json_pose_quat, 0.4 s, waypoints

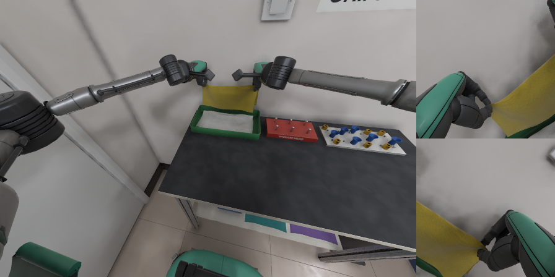R 740 -19 172, 47 6 -88, 87 13 47, 0, tips 14 33 124, 18 45 123, 7 45 63, -10 43 56, -22 42 51. L 725 187 175, 48 -6 -87, -87 10 -49, 0, tips 15 -42 122, 16 -55 124, 6 -45 62, -10 -43 56, -22 -42 51. Base. Head 14 35. Camera 173 22 445, 65 20 -73, 24 -97 -5
{"right": {"position": [0.740, -0.019, 0.172], "rotation": [0.162, 0.634, 0.734, 0.184], "gripper": 0.000, "thumb": [0.014, 0.033, 0.124], "index": [0.018, 0.045, 0.123], "middle": [0.007, 0.045, 0.063], "ring": [-0.010, 0.043, 0.056], "little": [-0.022, 0.042, 0.051]}, "left": {"position": [0.725, 0.187, 0.175], "rotation": [0.166, -0.643, 0.724, -0.189], "gripper": 0.000, "thumb": [0.015, -0.042, 0.122], "index": [0.016, -0.055, 0.124], "middle": [0.006, -0.045, 0.062], "ring": [-0.010, -0.043, 0.056], "little": [-0.022, -0.042, 0.051]}, "base": [0.000, 0.000, 0.000], "head": [0.248, 0.619]}

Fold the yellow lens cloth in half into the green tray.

{"right": {"position": [0.744, -0.019, 0.158], "thumb": [0.017, 0.052, 0.117], "index": [0.021, 0.028, 0.114], "middle": [0.007, 0.044, 0.063], "ring": [-0.011, 0.043, 0.055], "little": [-0.021, 0.041, 0.051]}, "left": {"position": [0.725, 0.188, 0.164], "thumb": [0.017, -0.054, 0.117], "index": [0.019, -0.042, 0.118], "middle": [0.006, -0.044, 0.063]}}
